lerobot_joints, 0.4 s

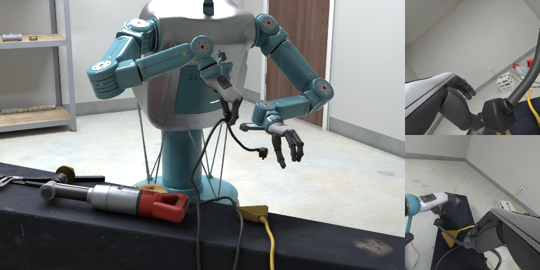R joints 93 41 -64 124 62 -86 64, 546 -94 693, -24 16 -96, 94 27 -20, 0, tips 13 39 125, 20 41 122, 3 53 127. L joints 65 30 -81 112 -29 -76 94, 623 66 566, 56 -11 -82, -83 -6 -56, 50, tips 15 -15 124, 21 -79 126, 4 -79 125. Torso joints 14. Camera 1962 -900 1101, -86 43 -27, 45 89 0
{"right_j1.pos": 93.2, "right_j2.pos": 41.3, "right_j3.pos": -63.7, "right_j4.pos": 124.1, "right_j5.pos": 62.5, "right_j6.pos": -85.8, "right_j7.pos": 64.4, "right_grip.pos": 0, "right_thumb_x.pos": 12.8, "right_thumb_y.pos": 38.6, "right_thumb_z.pos": 124.7, "right_index_x.pos": 20.5, "right_index_y.pos": 40.9, "right_index_z.pos": 122.1, "right_middle_x.pos": 3.4, "right_middle_y.pos": 52.9, "right_middle_z.pos": 127.4, "left_j1.pos": 65.2, "left_j2.pos": 30.0, "left_j3.pos": -81.1, "left_j4.pos": 112.4, "left_j5.pos": -29.3, "left_j6.pos": -76.3, "left_j7.pos": 93.6, "left_grip.pos": 52, "left_thumb_x.pos": 15.1, "left_thumb_y.pos": -14.6, "left_thumb_z.pos": 124.2, "left_index_x.pos": 20.8, "left_index_y.pos": -79.3, "left_index_z.pos": 125.5, "left_middle_x.pos": 4.4, "left_middle_y.pos": -79.3, "left_middle_z.pos": 125.2, "t1.pos": 13.8}

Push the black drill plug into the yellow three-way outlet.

{"right_j1.pos": 92.5, "right_j2.pos": 33.4, "right_j3.pos": -66.2, "right_j4.pos": 122.3, "right_j5.pos": 51.5, "right_j6.pos": -91.2, "right_j7.pos": 81.6, "right_grip.pos": 0, "right_thumb_x.pos": 25.4, "right_thumb_y.pos": 94.3, "right_thumb_z.pos": 82.1, "right_index_x.pos": 15.9, "right_index_y.pos": 11.6, "right_index_z.pos": 98.6, "right_middle_x.pos": 6.1, "right_middle_y.pos": 26.8, "right_middle_z.pos": 111.1, "left_j1.pos": 65.2, "left_j2.pos": 30.0, "left_j3.pos": -81.1, "left_j4.pos": 112.4, "left_j5.pos": -29.3, "left_j6.pos": -76.2, "left_j7.pos": 93.6, "left_grip.pos": 52, "left_thumb_x.pos": 15.1, "left_thumb_y.pos": -14.3, "left_thumb_z.pos": 124.3, "left_index_x.pos": 20.7, "left_index_y.pos": -79.5, "left_index_z.pos": 125.6, "left_middle_x.pos": 4.4, "left_middle_y.pos": -78.9, "left_middle_z.pos": 124.9, "t1.pos": 13.9}
